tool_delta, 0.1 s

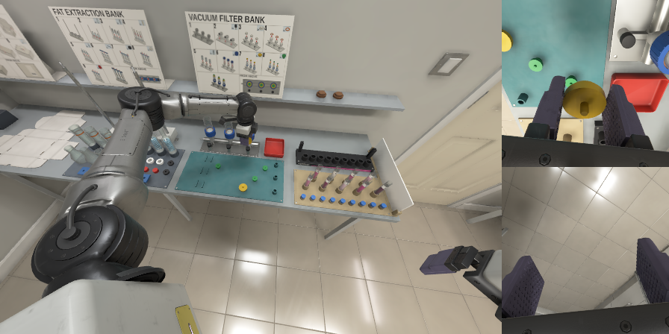R 329 315 -13, 0 100 0, 57 0 -82, 94. L -21 546 548, 1 100 0, 31 0 95, 40. Head 55 54. Camera 1515, 0 81 58, 100 0 0

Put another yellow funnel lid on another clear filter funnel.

R500500500 L537530472500500500497
